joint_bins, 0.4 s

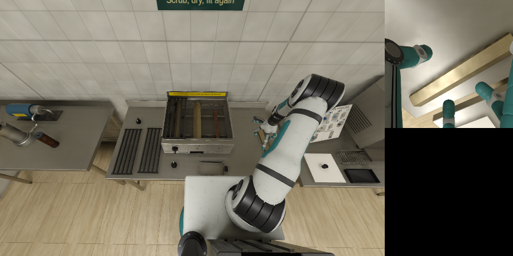R joints 33 56 92 1 31 53, 532 -303 164, 0 0 -100, 6 -100 0, 75, tips 0 -45 146, 111 -36 131, 27 37 147, -27 37 147, -113 -36 129. Torso joints 871. Base. Camera 13 185 1044, 54 1 -84, 1 -100 0

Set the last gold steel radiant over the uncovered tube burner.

155 169 86 127 130 99 121 128 128 128 128 128 128 128 128 128 128 128 128 128 128 128 128 128 128 128
